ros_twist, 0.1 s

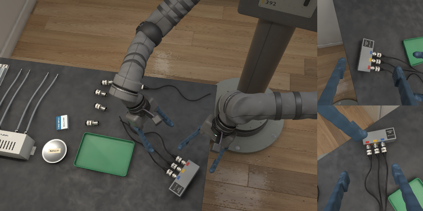R 622 -270 140, 12 40 -91, 97 -26 1, 100. L 650 -123 149, 44 -29 -85, -24 -95 20, 110. Camera 956 -63 1167, -38 -22 -90, -37 93 -7

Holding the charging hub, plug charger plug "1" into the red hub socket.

finished: true
